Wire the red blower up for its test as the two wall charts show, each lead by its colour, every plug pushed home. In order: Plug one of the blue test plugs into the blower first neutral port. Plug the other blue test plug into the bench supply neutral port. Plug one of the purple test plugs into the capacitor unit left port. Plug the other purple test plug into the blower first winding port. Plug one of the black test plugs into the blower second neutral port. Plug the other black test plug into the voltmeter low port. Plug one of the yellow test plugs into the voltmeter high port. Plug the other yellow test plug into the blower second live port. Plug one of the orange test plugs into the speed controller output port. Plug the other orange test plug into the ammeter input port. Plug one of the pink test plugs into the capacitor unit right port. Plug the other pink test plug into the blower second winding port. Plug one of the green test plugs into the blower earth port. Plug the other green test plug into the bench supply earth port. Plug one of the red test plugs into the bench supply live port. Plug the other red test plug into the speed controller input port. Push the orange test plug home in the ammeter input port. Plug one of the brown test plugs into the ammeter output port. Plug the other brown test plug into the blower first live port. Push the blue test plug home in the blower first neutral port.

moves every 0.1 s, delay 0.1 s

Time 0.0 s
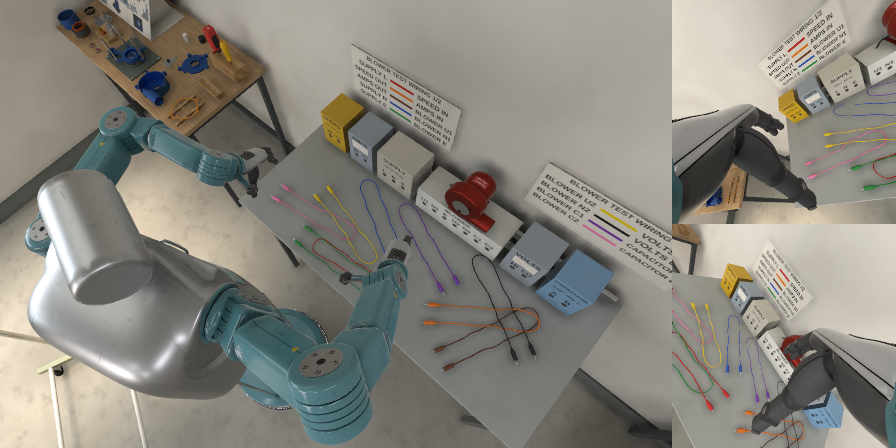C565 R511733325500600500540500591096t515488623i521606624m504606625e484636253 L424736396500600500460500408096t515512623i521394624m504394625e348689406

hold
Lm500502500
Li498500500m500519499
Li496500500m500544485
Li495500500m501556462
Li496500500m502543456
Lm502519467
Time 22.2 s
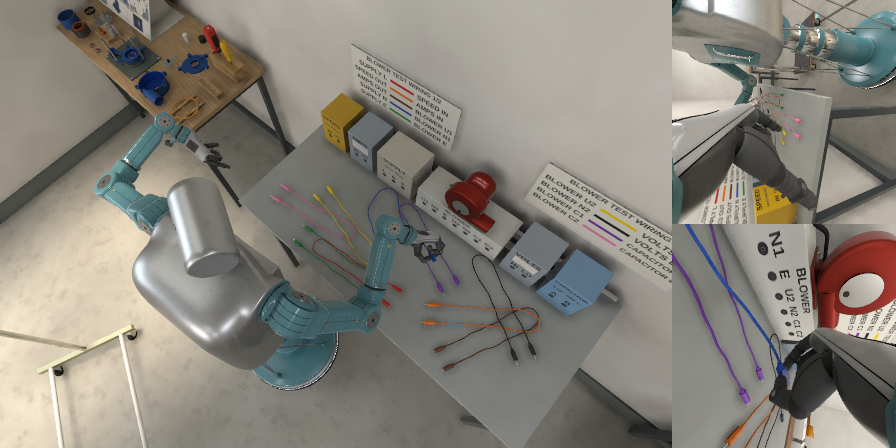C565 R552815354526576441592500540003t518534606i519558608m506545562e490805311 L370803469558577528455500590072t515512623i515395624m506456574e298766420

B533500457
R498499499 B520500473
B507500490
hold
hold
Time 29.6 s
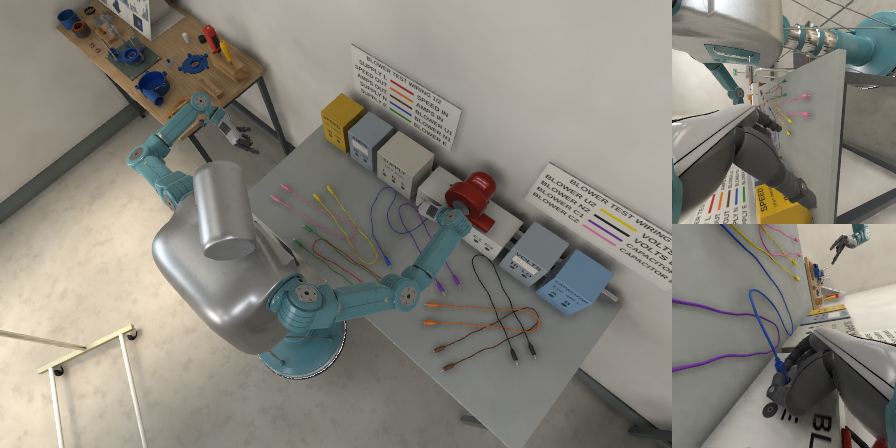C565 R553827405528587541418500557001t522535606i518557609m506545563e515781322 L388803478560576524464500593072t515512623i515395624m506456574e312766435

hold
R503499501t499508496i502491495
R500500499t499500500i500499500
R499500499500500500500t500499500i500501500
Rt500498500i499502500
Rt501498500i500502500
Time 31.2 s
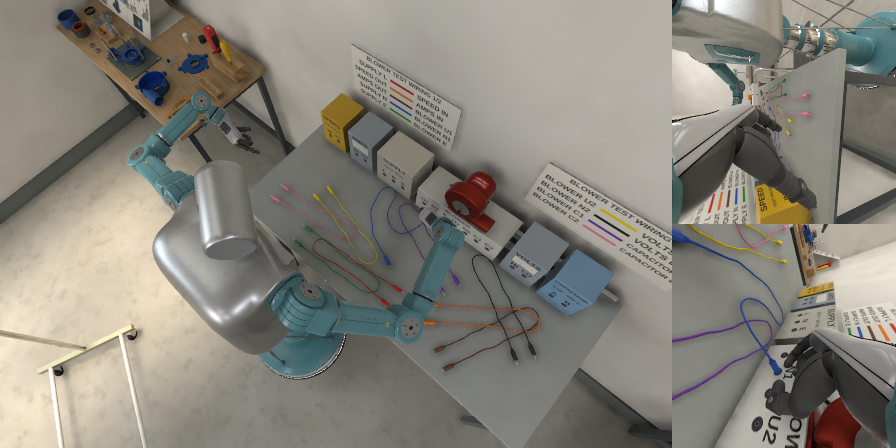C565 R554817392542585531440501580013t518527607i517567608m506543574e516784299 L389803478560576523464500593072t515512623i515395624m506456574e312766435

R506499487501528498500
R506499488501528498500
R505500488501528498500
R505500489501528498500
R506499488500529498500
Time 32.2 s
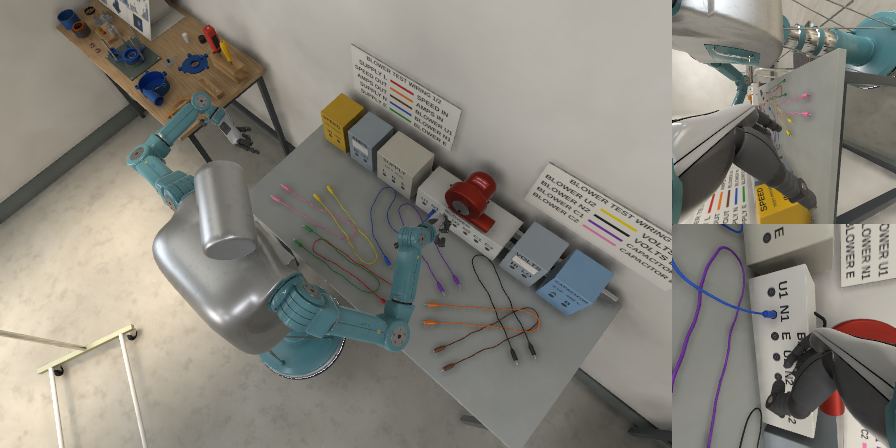C565 R561816377555581479537499593013t518527607i517566608m506543574e507795298 L389803478560577523464500593072t515512623i515395624m506456574e312766435

R506500487498528498500
R506500486498528498500
R506500485497528499500
R508499483497528499500
R508499483497526499500
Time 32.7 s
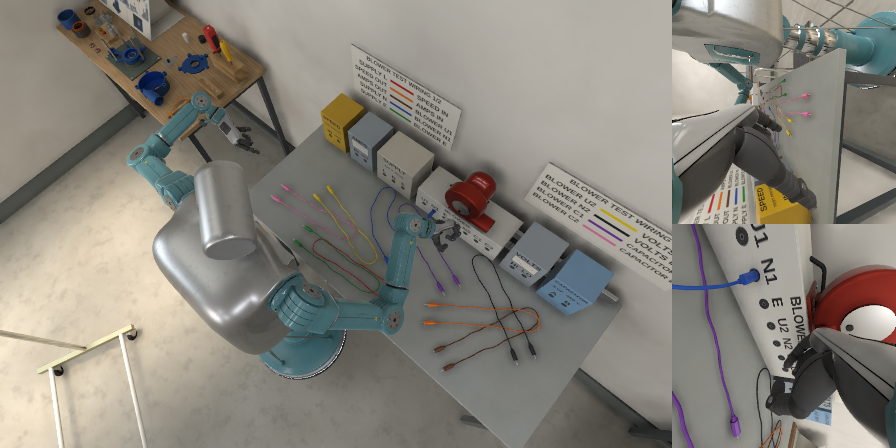C565 R564816367537578450581500559013t518527607i517566608m506543574e504797313 L389803478560577523464500593072t515512623i515395624m506456574e312766435

R505500489498516499500
R502500496
hold
R500500500500500500500
hold
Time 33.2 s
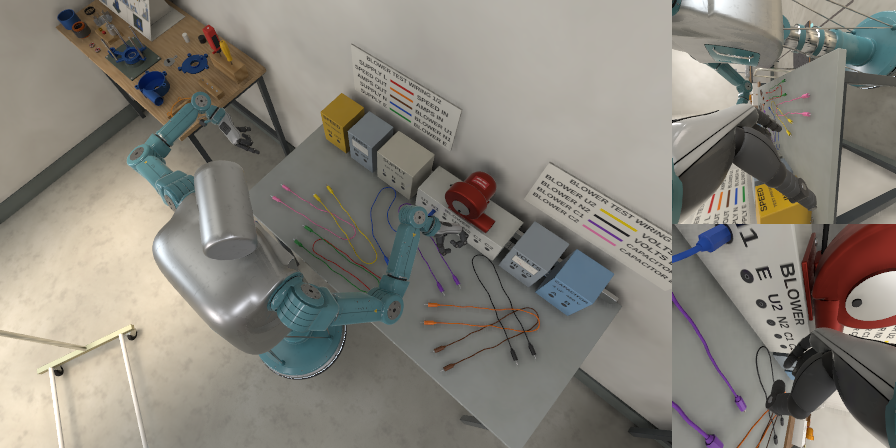C565 R565816363527577442591499542013t518527607i517566608m506543574e504796316 L389803478560577523464500593072t515512623i515395624m506456574e312766435

B497502500
B491509500
B482519500
B472528500
B465536500
B461541500
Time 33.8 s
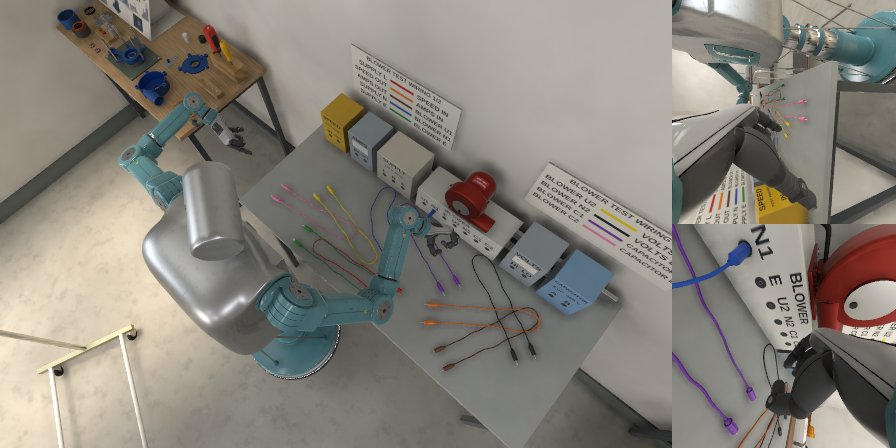C565 R552816363527577442591500542013t518527607i517566608m506543574e488796316 L376803478560577523464500593072t515512623i515395624m506456574e296766435

B458543500
B458543500
B461540500
B466535499
B473528499
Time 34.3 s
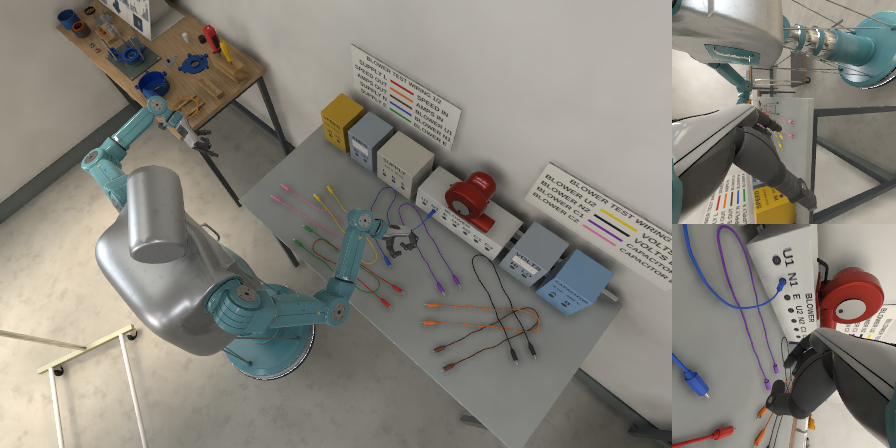C565 R522815363527577442591499542013t518527607i517566608m506543574e461796316 L346803478560576523464500593072t515512623i515395624m506456574e270766435

B481519500
B491509500
hold
hold
hold
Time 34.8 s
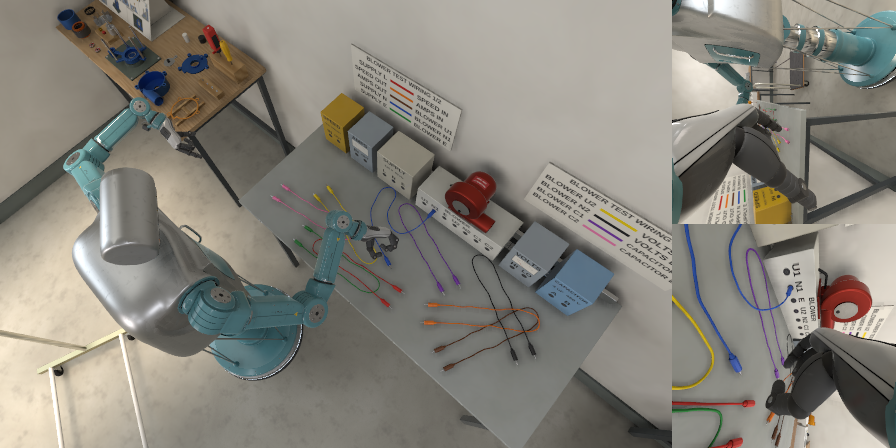C565 R510816362527577442591499542013t518527607i517566608m506543574e449796315 L333803478560576523464500593072t515512623i515395624m506456574e257766435

hold
hold
hold
R501502500
R501510500
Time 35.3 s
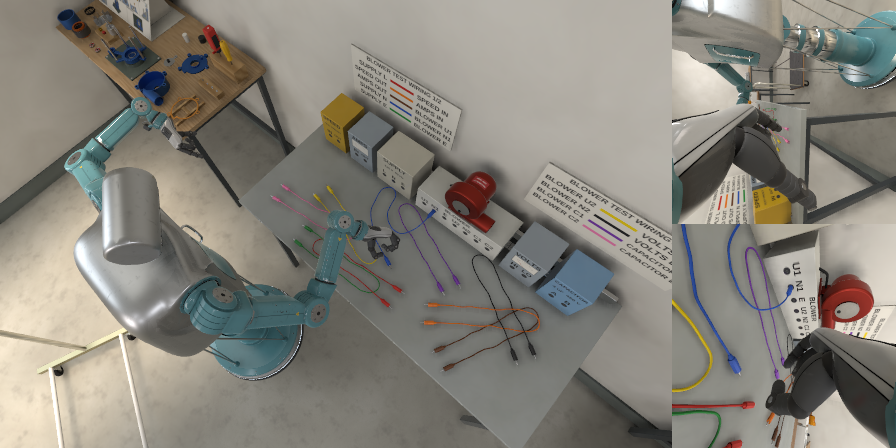C565 R510816362527577442591500542013t518527607i517566608m506543574e449796315 L334803478560577523464500593072t515512623i515395624m506456574e257766435

R501520500
R502524500
R502523500
R502518501
R501514501
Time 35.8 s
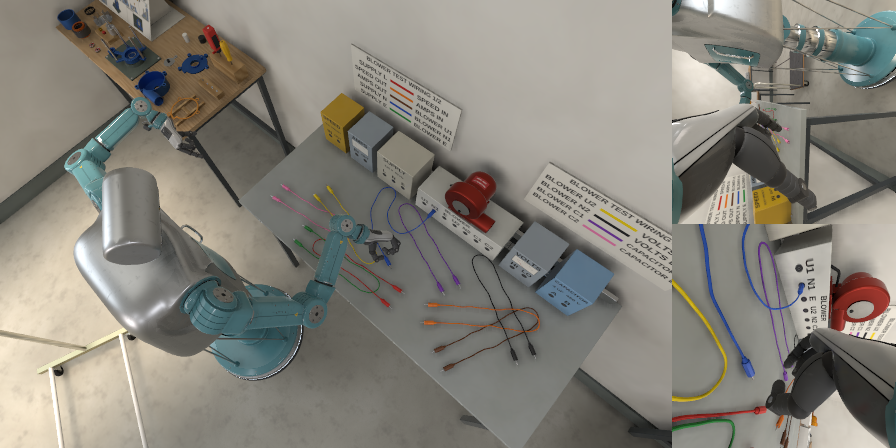C565 R511825362527577442591500541013t518527607i517566608m506543574e447798315 L334803478560577523464500593072t515512623i515395624m506456574e257766435

R500508500
hold
hold
hold
hold
R501509500
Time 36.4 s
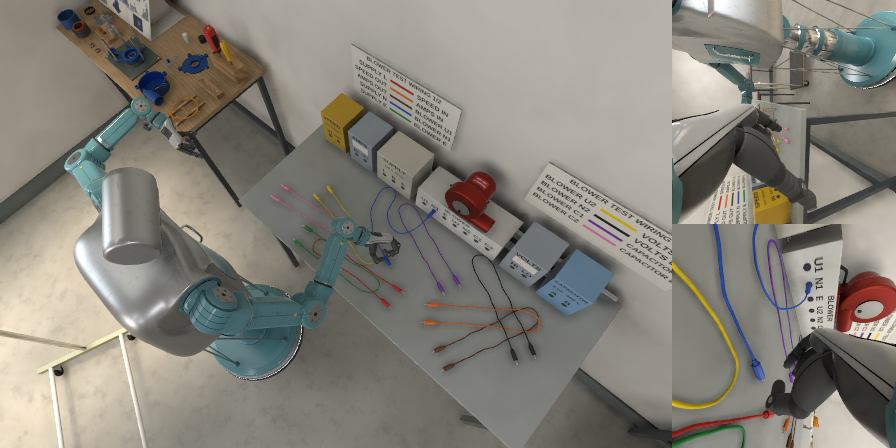C565 R511828362527577442591499542013t518527607i517566608m506543574e446799315 L334803478560577523464500593072t515512623i515395624m506456574e257766435

R501518500499500501500
R500522500
R500520500
R500516500
R500511500
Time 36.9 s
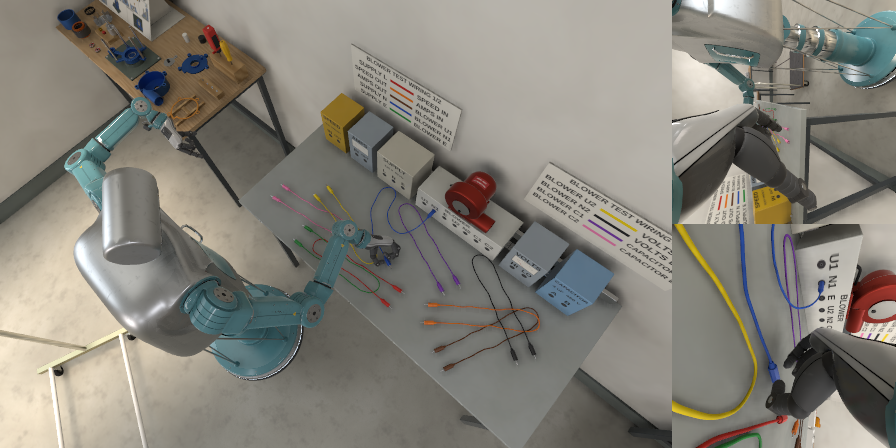C565 R512836362526576441591501542013t518527607i517566608m506543574e444800316 L334803478560577523464500593072t515512623i515395624m506456574e257766435

R500506500
hold
hold
Rt500503500i500497500
Rt500505500i500495500
Ri501495500
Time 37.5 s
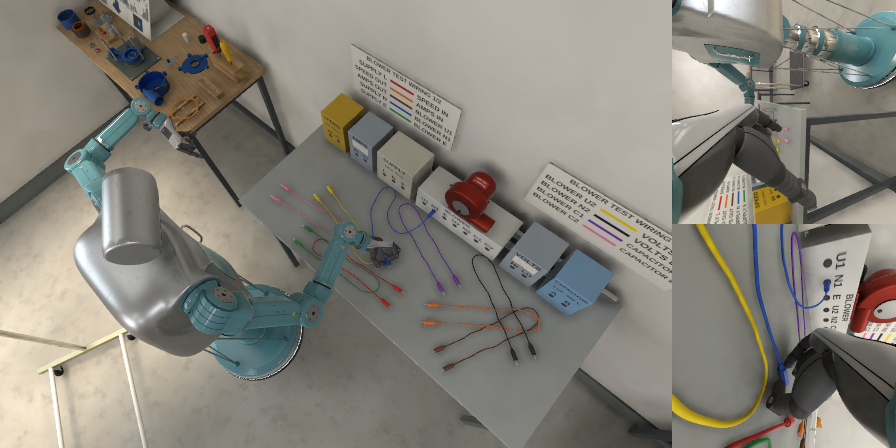C565 R512839362527576441591500542011t517528606i517566608m506543574e444801316 L334803478560577523464500593072t515512623i515395624m506456574e257766435

Ri501495500
Ri501495500
Rt500502500i500495500
Rt500502500i500495500
Rt500503500i500495500
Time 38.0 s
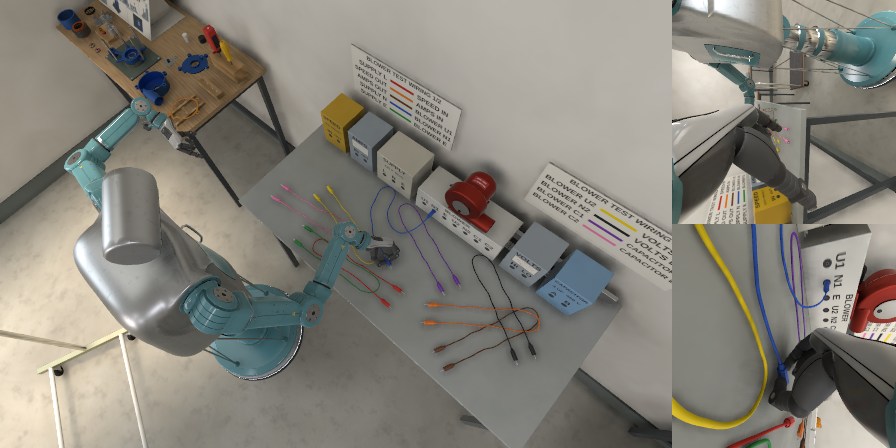C565 R512839363527576441591500542003t517533607i518559608m506543574e444801316 L334803478560577523464500593072t515512623i515395624m506456574e257766435

Rt501501499i501497499
Rt502508495i502492495m500500497
Rt502514491i503486491
Rt502516491i503485491m500500497
R499501500t502517491i503484491m500500497
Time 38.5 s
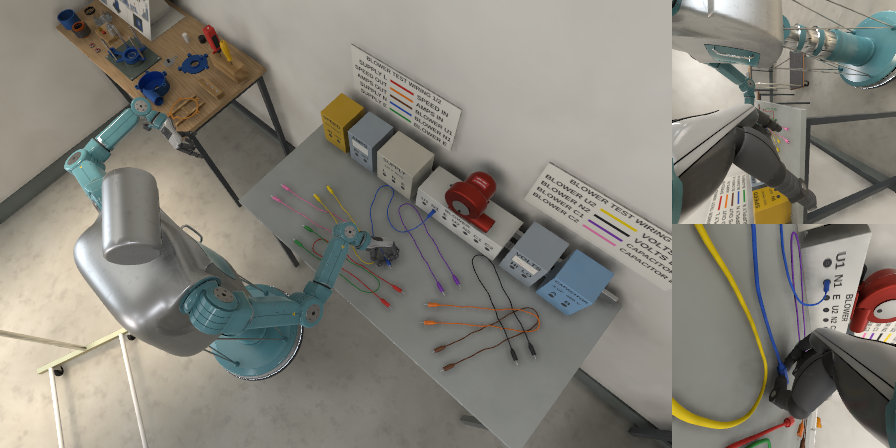C565 R512839362527576441591500542002t518534606i519558607m506543572e444801316 L334803478560577523464500593072t515512623i515395624m506456574e257766435

R499492500m500500497
R500480499500499500500m500500497
R500466498500494500500t501516491i503485491m500500497
R497460496500488500500t501512493i502489493m500500497
R489461489500483500500t501509495i502492495m500500497e508496463
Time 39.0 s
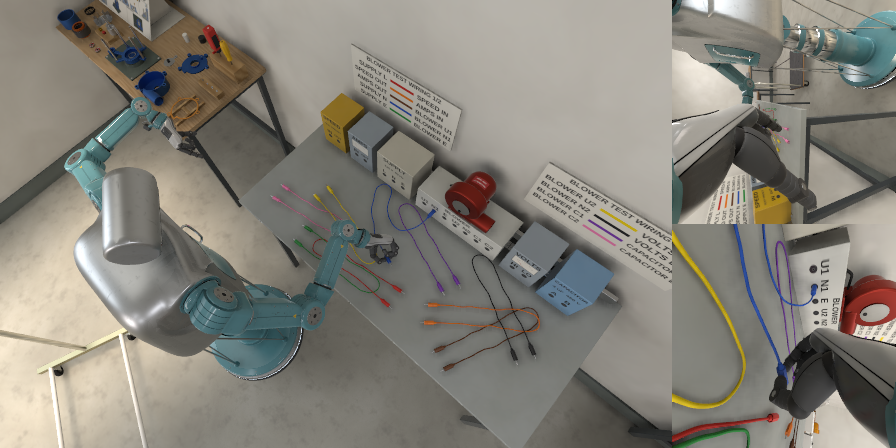C565 R512829362530577443588500547002t518534607i519558608m506543567e445800314 L334803478560577523464500593072t515512623i515395624m506456574e257766435

R481466480500480500500t501511494i502490494m500500497
R478476477500483500500t501512493i502488493
R479485480499488501500t501514492i503487492m500501498
R487494488499494501500t501516491i503485490
Rt502517490i504484489m500501499
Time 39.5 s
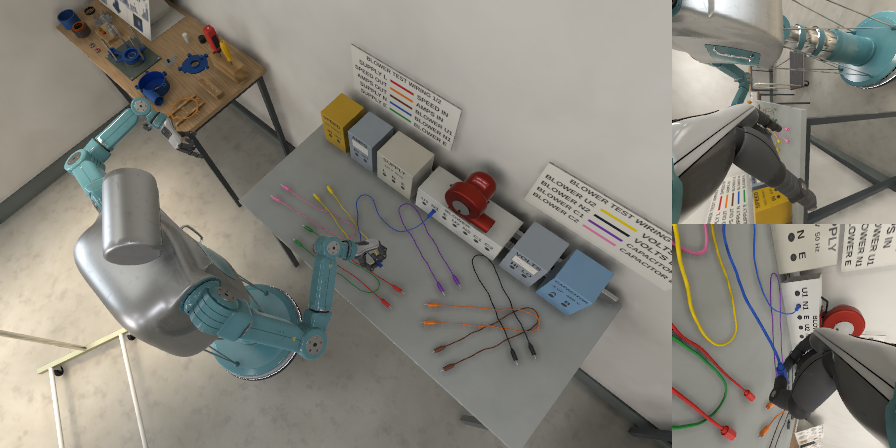C565 R503815353545576454571500570002t518534607i518558608m507544564e447798293 L334803478560576523464500593072t515512623i515395624m506456574e257766435

R500500499t501516491i503485490m500501499
Rt501512494i502489493
R500500500t500508496i501492496m500501499
hold
B505496500
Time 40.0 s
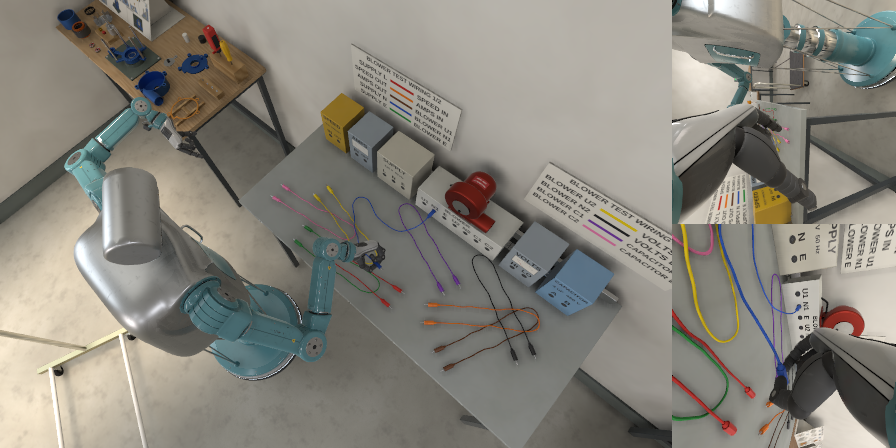C565 R503815353545576454571501570003t517534607i518558608m506546562e447798291 L334803478560577523464500593072t515512623i515395624m506456574e257766435

Ri502492495 B515489500
B527482500
B537475500
B544469500
B547467499
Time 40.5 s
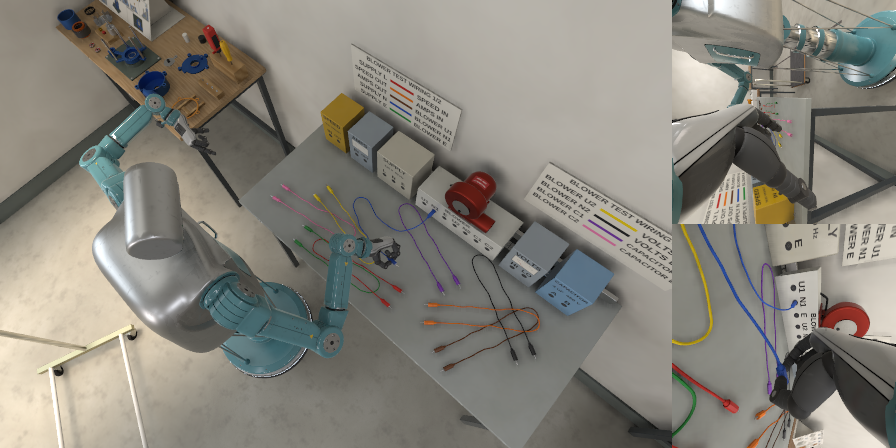C565 R521815357545576454571501570003t517534606i519558608m506546562e466798295 L352803482560576523464500593072t515512623i515395624m506456574e276766439

B547467499
B544470500
B538474500
B528481500
B516489500
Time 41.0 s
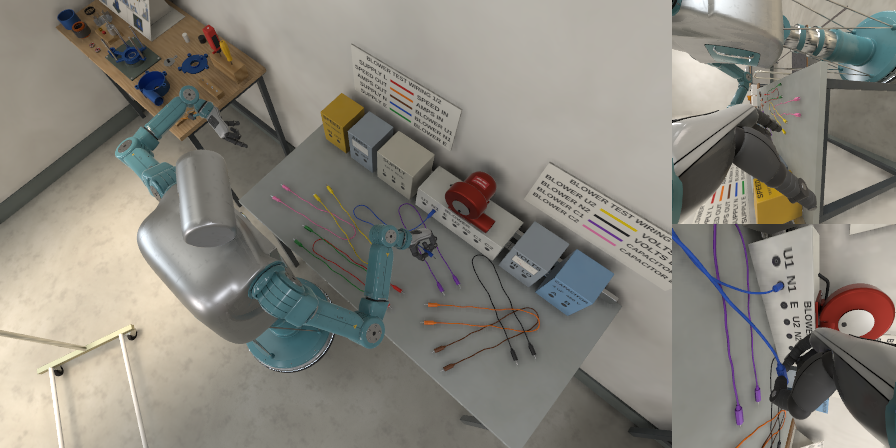C565 R547816362544577453571501570003t517534606i519558608m506546562e489798299 L379803487560577523464500593072t515512623i515395624m506456574e300766444

hold
hold
hold
hold
hold
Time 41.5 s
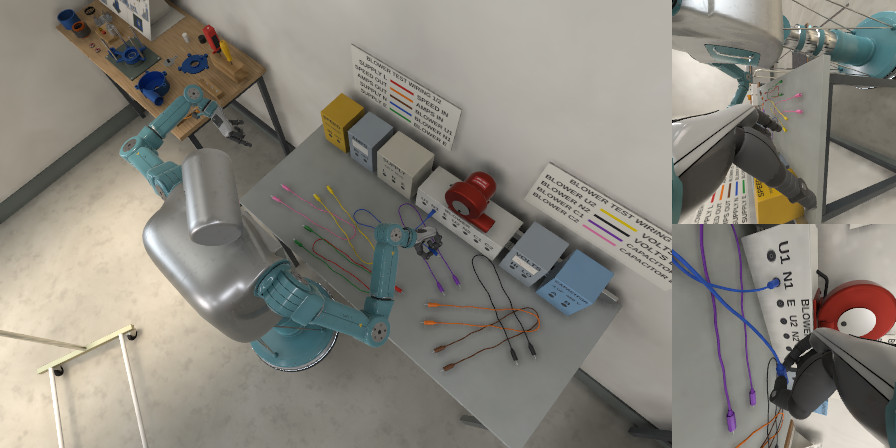C565 R549815362545576454571501570003t517534606i519558608m506546562e494798300 L381803487560576523464500593072t515512623i515395624m506456574e304766444

hold
hold
R490500506500496500500
R480501513500492500500
R469501520501486500500
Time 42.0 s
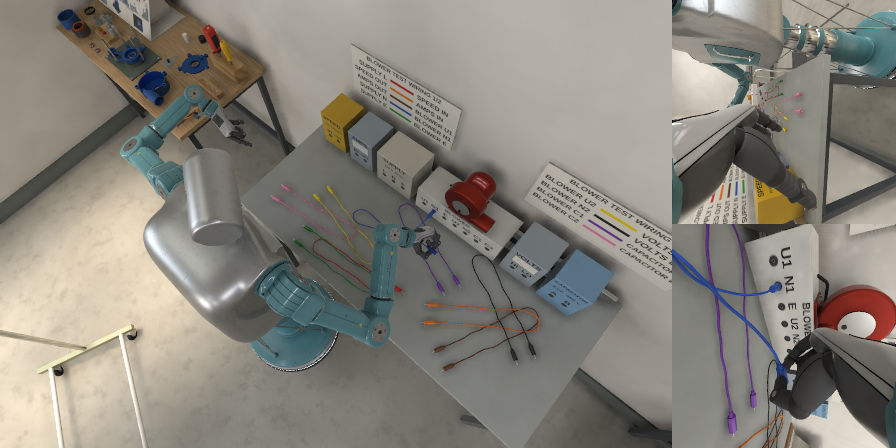C565 R547816364546576455569501573003t517534606i519558608m506546562e493798300 L381803487560577523464500593072t515512623i515395624m506456574e304766444

R463501524501481501500
R461502525501476501500
R461502525501474501500t501509495i501490494
R463502525501473501500t502511494i502489493
R467502526500473502500t502513493i502487492
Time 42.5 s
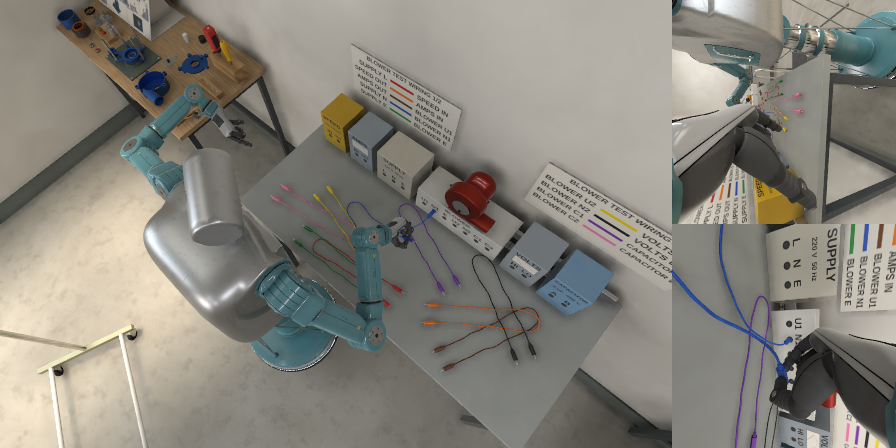C565 R528816376559577477536500593003t517534607i518558608m506546562e490800297 L381803487560577523464500593072t515512623i515395624m506456574e304766444

R472502528500473502500t502515492i503486491
R476502531501473502500t502516491i500485489
R480502534501472502500i500484488
R483502535500472501500t503517490
R484502537500473501500i503484489
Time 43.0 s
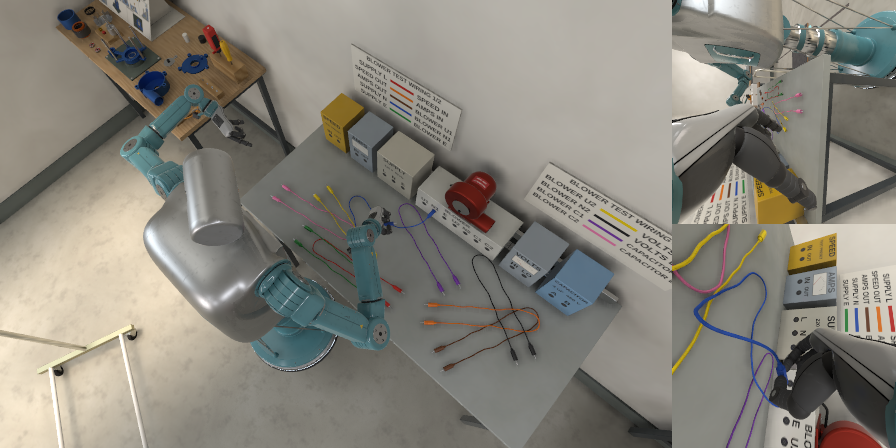C565 R514817393561579507487501599003t518534607i519557608m506546562e493797297 L381803487560577523464500593072t515512623i515395624m506456574e304766444

R484503538500473502500
R484503541500472502500
R487505542500473502500
R498510544500474502500
R510515543500476501500
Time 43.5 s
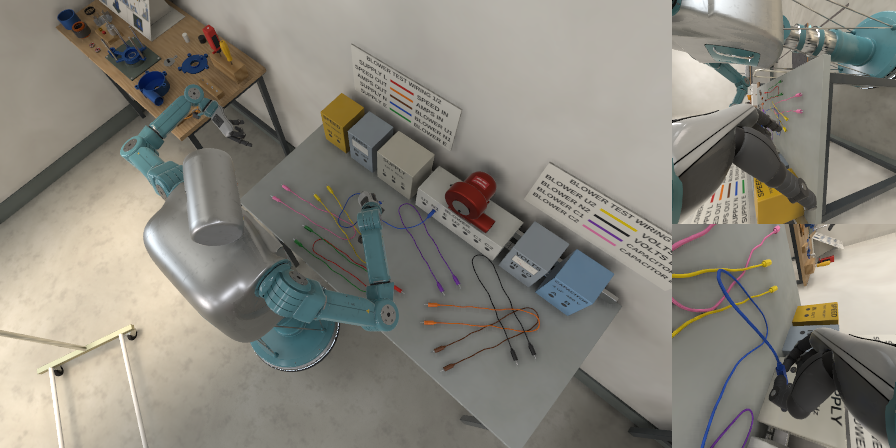C565 R504820415549580534442501581002t518534607i519557608m506546562e500793309 L381803487560577523464500593072t515512623i515395624m506456574e304766445

R520515536501482501500
R523512528501489501500
R521508521500495500500
R516504515500498500500
R509501508t501516491i502485490
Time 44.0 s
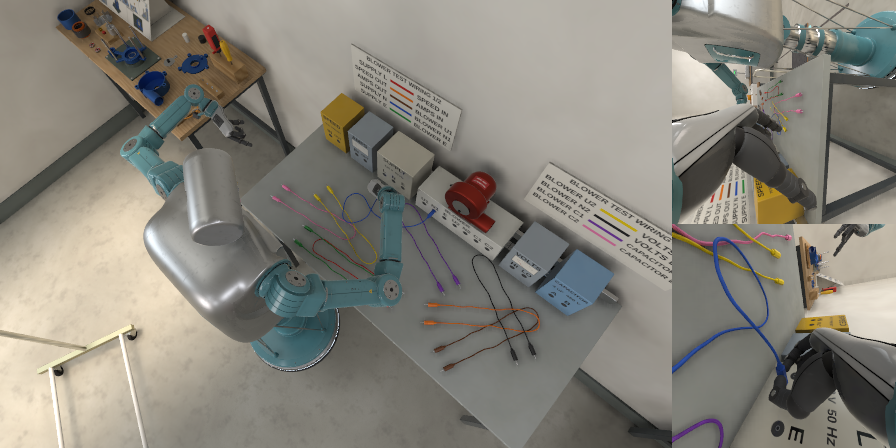C565 R513827431539581544425500566003t518534607i519557608m506546562e503788325 L381803487560577523464500593072t515512623i515395624m506456574e304766445

Rt501511494i502489493
Rt500507496i500492495
Ri499492495
Rt501507497
hold
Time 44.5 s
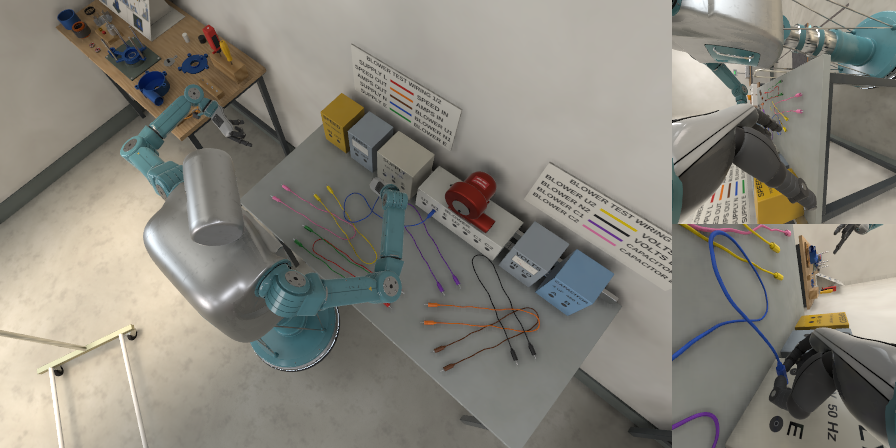C565 R514827432538581544424500566003t518533607i518557608m506546562e503788328 L381803487560577523464500593072t515512623i515395624m506456574e304766444

hold
R501501501502500498500
R502501502503499497500
R504501504502499497500
R507501506501500499500
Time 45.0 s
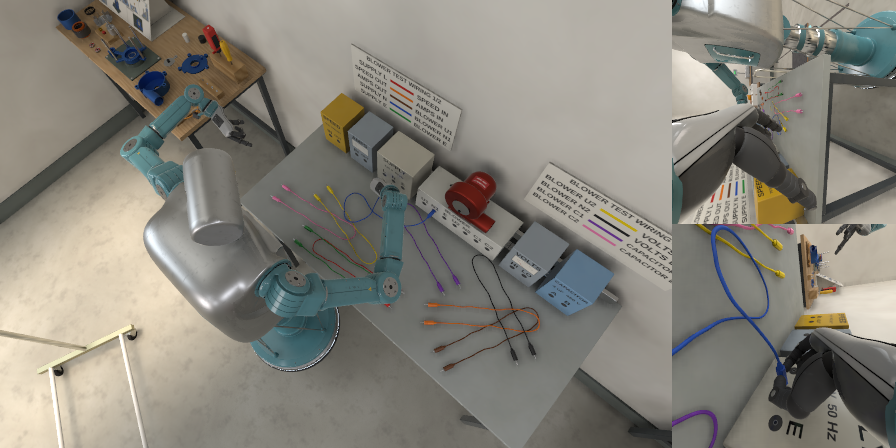C565 R515827433540579547424500565003t518533607i518557608m506546562e503788327 L381803487560577523464500593072t515512623i515395624m506456574e304766444

R507500507
R506499506500499500500
hold
Rt500510495i502491495
R503500501t499512494i502489494
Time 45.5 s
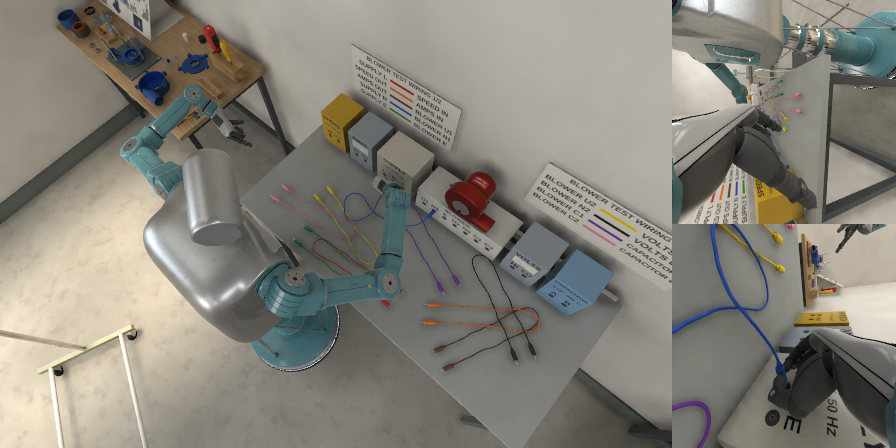C565 R517827435540578548423500564003t519533607i518557607m506546562e503787330 L381803487560576523464500593072t515512623i515395624m506456574e304766444

Rt500513493i503488493
Rt500515492i503486492
Rt501517491i504485490
Rt500515492i503486491
Rt500517491i503485490
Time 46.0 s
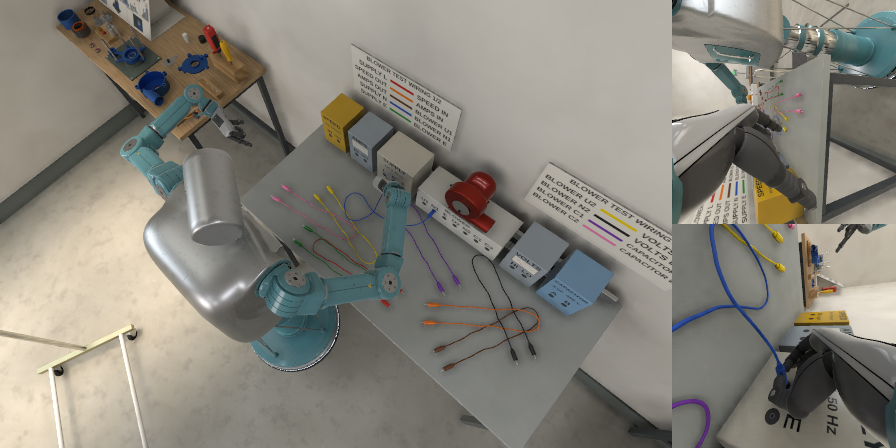C565 R517827436540578548423500564003t519534607i518557608m506546562e503787330 L381803487560577523464500593072t515512623i515395624m506456574e304766444

Rt501517490i504484489
R503500501500498500500i503484489
R506500504500496500500
R510499507500496500500t500517490
R512499508
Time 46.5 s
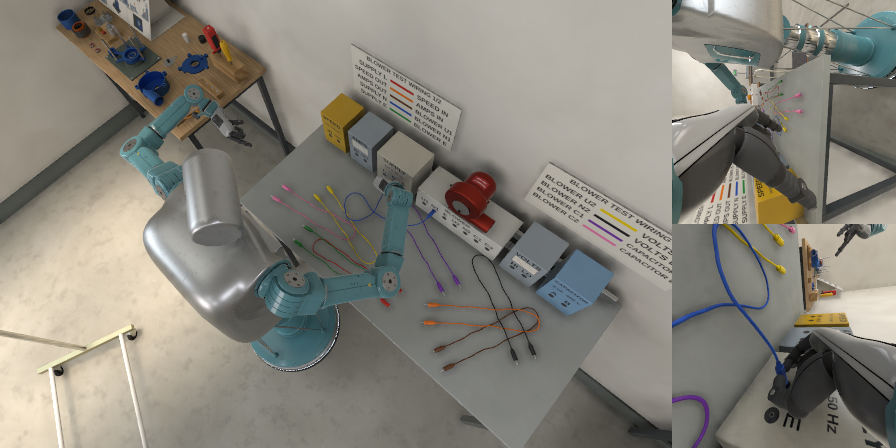C565 R518827436538579549421500561003t520534607i519557607m506546562e503787331 L381803487560576523464500593072t515512623i515395624m506456574e304766444

R511499508
R510499506501500499500
hold
hold
hold
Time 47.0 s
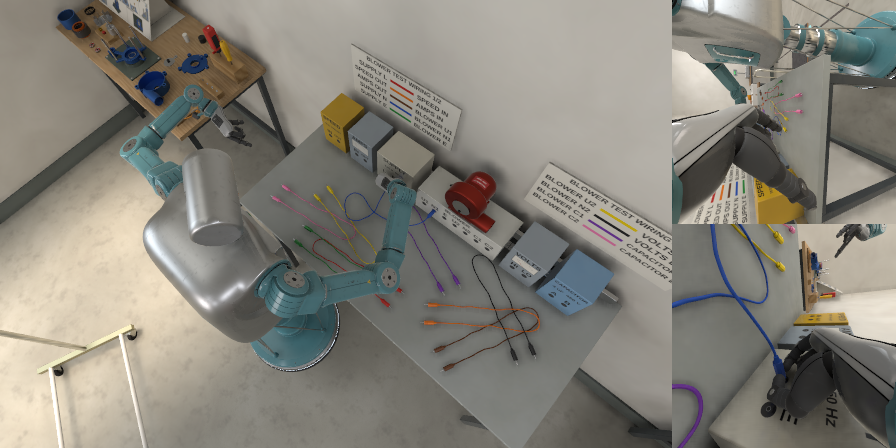C565 R519826438537578550420500560003t521534607i519557607m506546562e503786334 L381803487560576523464500593072t515512623i515395624m506456574e304766444

hold
hold
R501500500500500500500t499512494i502489494
R498501497t500503499i500497499
R492502491499503500500t501499500i499500500
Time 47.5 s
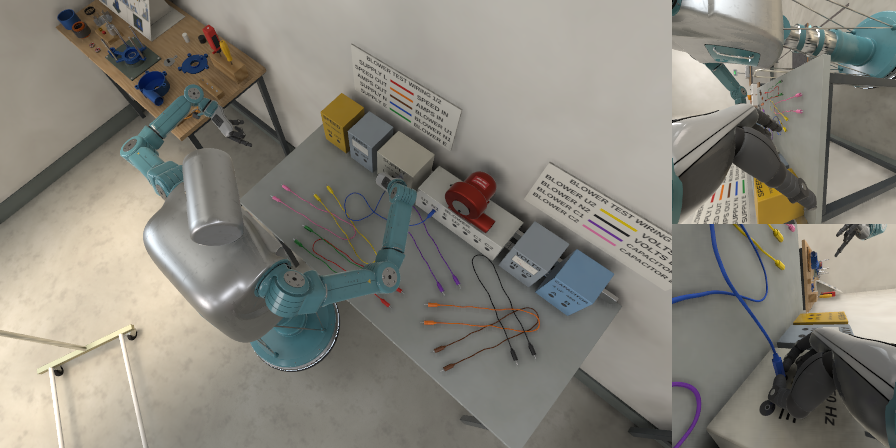C565 R520826438538578550420500560002t519534607i521557608m506546562e503786334 L381803487560577523464500593072t515512623i515395624m506456574e304766445

R487502486499507501500t501498500i498501499
R484502484499508501500t501497500i499502499
R487501486500507500500t501496500i500503499
R492501492500504500500t500496500i499504499
R497500497t499499500i499504500m500499504
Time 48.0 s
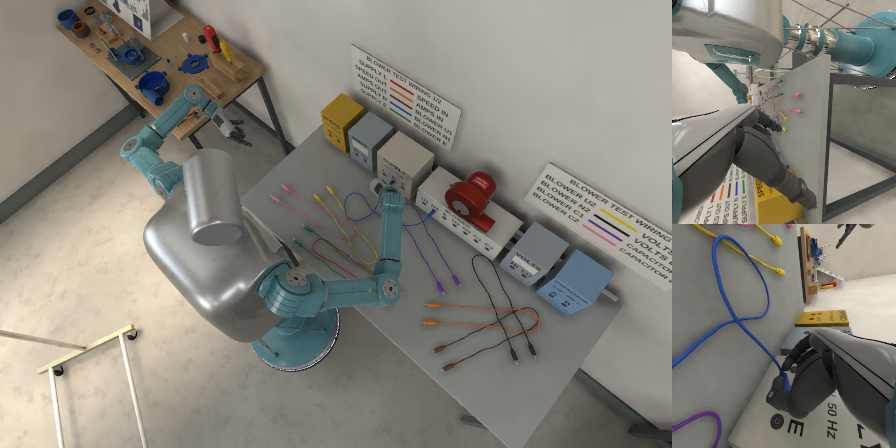C565 R514827431543579545428500569009t520530607i519561607m506546562e503789325 L381803487560577523464500593072t515512623i515395624m506456574e304766445

Rt498500500m500499506
hold
Ri500501501m500500506
Rm500500506
Rm500499505
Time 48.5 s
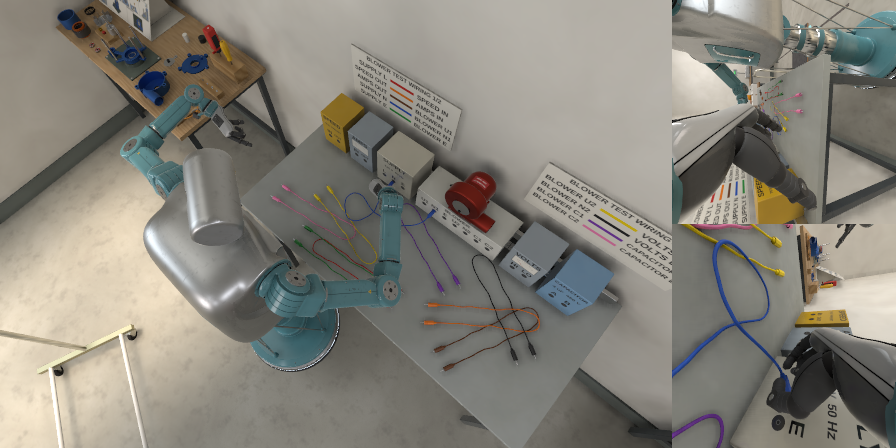C565 R514827431543579545428500569009t518530607i518564608m506544571e503789325 L381803487560577523464500593072t515512623i515395624m506456574e304766444

Rt499500500m500499503
hold
Rt499505500i500495500m500500501
Rt500505500
Ri500495500
Ri500496500
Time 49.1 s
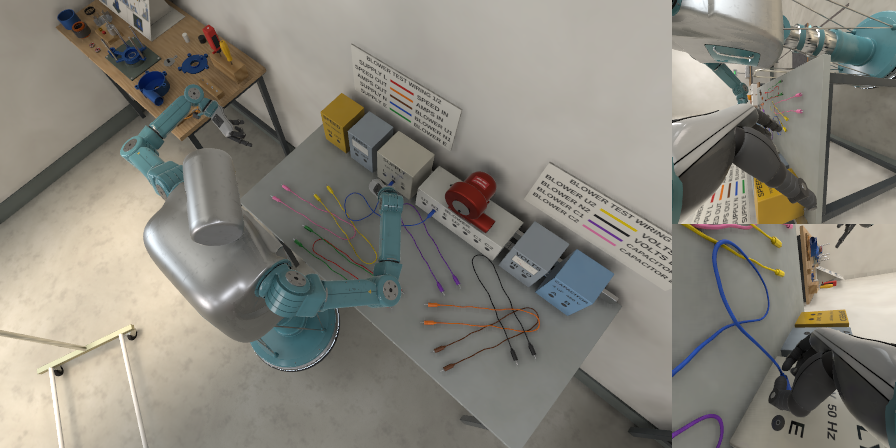C565 R514827431543579545428500569003t517534607i518560608m507543574e503789325 L381803487560577523464500593072t515512623i515395624m506456574e304766444

Rt500501500
Rt500501500i500498500
hold
Rt500501498i500497498
Rt500501500i500499500
Rt500501499i500498499
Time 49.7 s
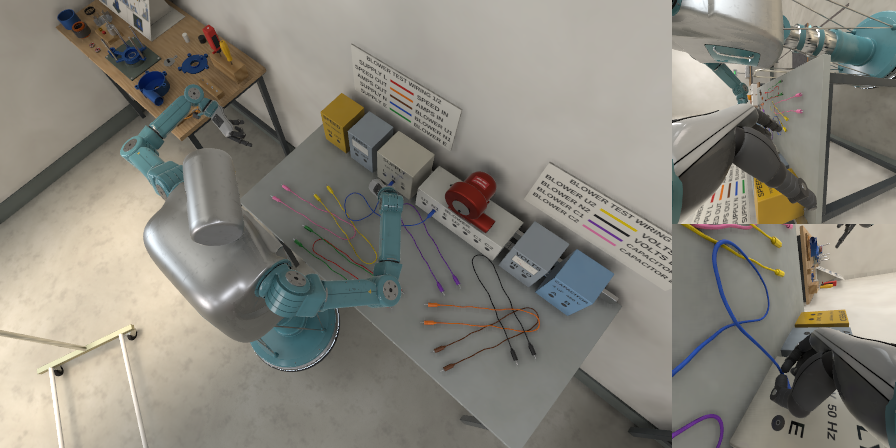C565 R514827431543579545428500569000t517536606i519556607m507544574e503789325 L381803487560577523464500593072t515512623i515395624m506456574e304766444

R501501501t501503498i501496498m500500498
R503501502t500501500i500501500m500500501
R504500503m500500501
R506499504
R506499504t500501501
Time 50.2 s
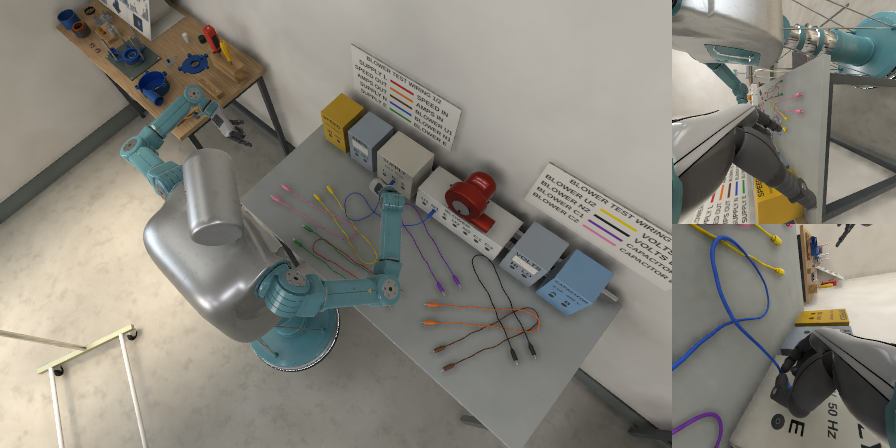C565 R515827432542579544427500569000t518537606i519557607m507543574e503789326 L381803487560577523464500593072t515512623i515395624m506456574e304766444

R508498504t500501500i500499500m500500499
R510498506t499503499i500497499m500500497
R511499507t499505498i500495499
R511499507t499506497i501495499m500500497
R509500505500501500500t499507496i501494498m500500497
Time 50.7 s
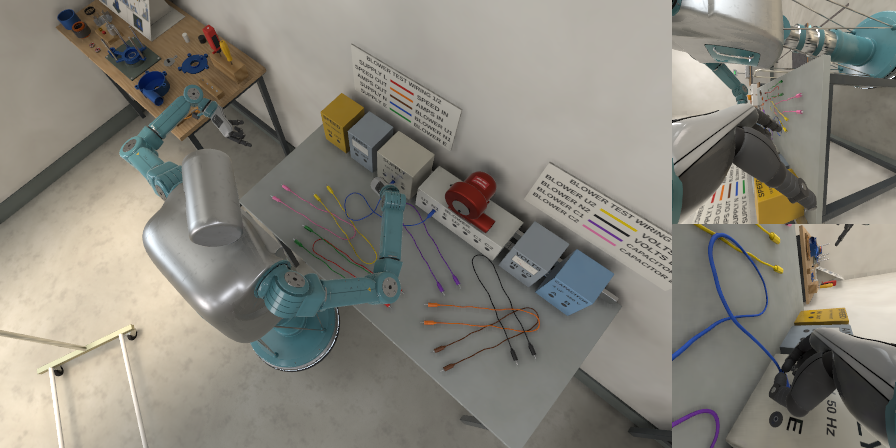C565 R516827433542579544427500568000t520537606i519556606m507544572e503788328 L381803487560576523464500593072t515512623i515395624m506456574e304766444

Ri501494499m500500497
Rm500500497
Rm500500497
Rt498505497i500496499
R504500501t499502499i500499500m500500501
R500501499500500500500t500499500i500501500
R499501499
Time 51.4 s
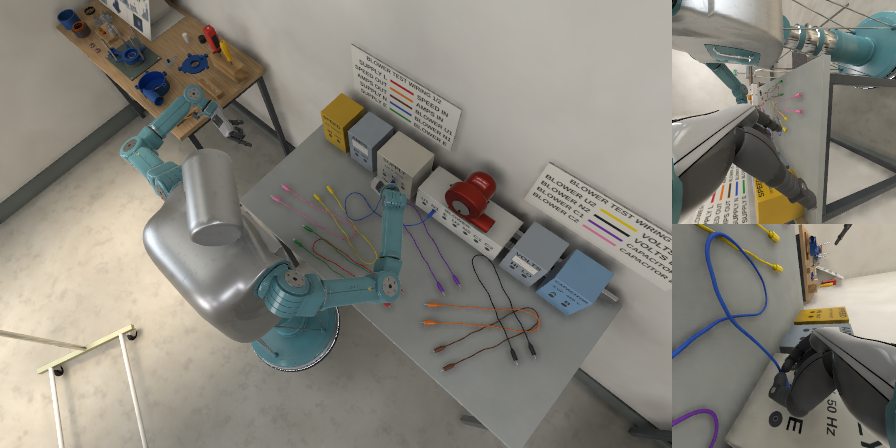C565 R516826433542579544428500569000t520536606i519556605m507544567e503788328 L381803487560576523464500593072t515512623i515395624m506456574e304766444

Rt500497501i500502500
Rt500497500i500503500
R499499499t499494500i499506500m500500501
R496493496t499493500i499507501m500500503
R493485490t498494501i498506502m500500504
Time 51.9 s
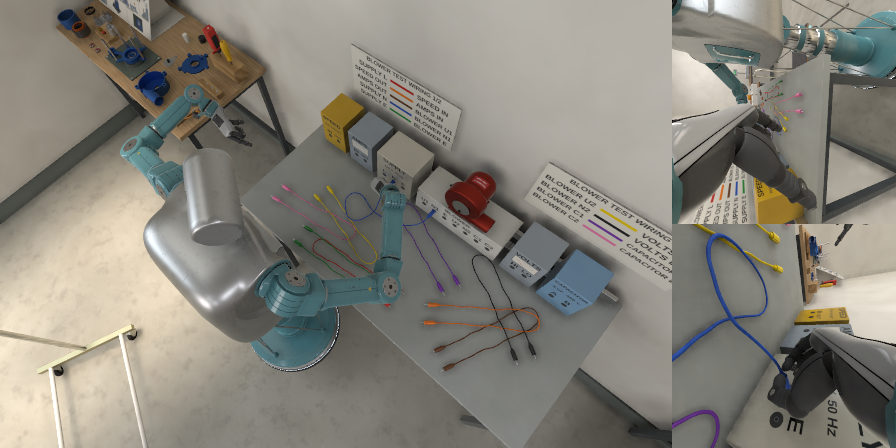C565 R515826433542579544427500569005t520532606i519561606m507544569e503788326 L381803487560577523464500593072t515512623i515395624m506456574e304766445

R495480480500502500500m500500504
R502480470500506500500i499502501
R515487460500513500500t499500500
R526495455500521500500
R530499456500526500500
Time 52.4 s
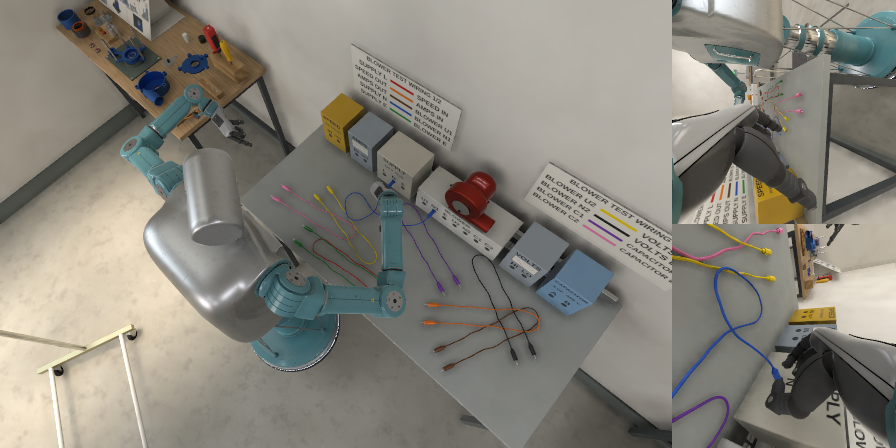C565 R517818420546579540434500575012t518527607i517566608m507544574e506786314 L381803487560576523464500593072t515512623i515395624m506456574e304766444

R528500459500528500500
R526501462500528499500
R524501465500528499500
R523500467500528499500
R523501467500529499500
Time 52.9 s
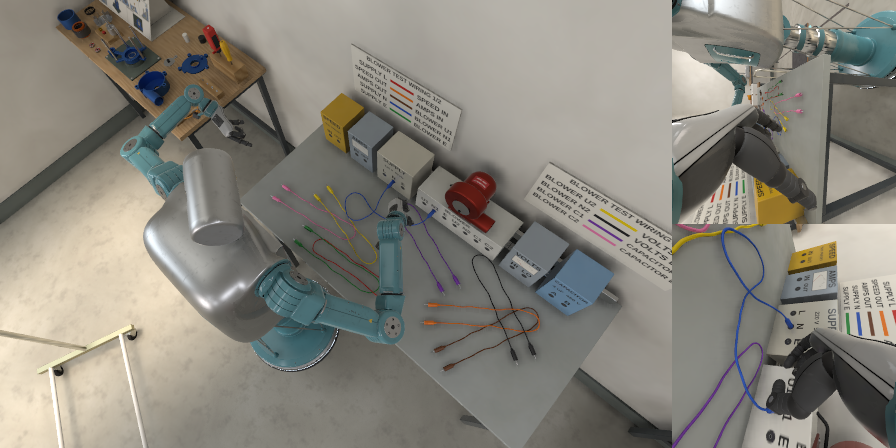C565 R533818397561579511483500598012t517528607i517566608m507544574e502789297 L381803487560576523464500593072t515512623i515395624m506456574e304766444

R522501468499529499500
R521501469499528499500
R521501469499528499500
R522501468499529499500
R522501468499529500500
